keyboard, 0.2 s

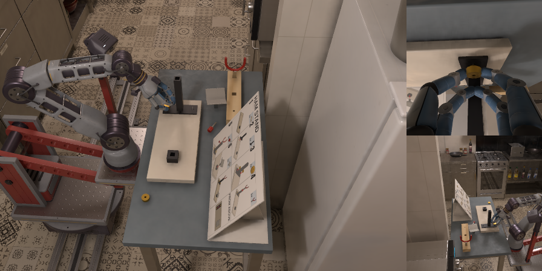R -156 1055 1068, 63 78 -4, 7 0 100, 20, tips 18 -18 145, 18 18 146, -18 5 145, -18 -4 145. Base. Camera 1121, -1 76 65, 100 2 0

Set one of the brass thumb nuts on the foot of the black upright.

> f2 x15
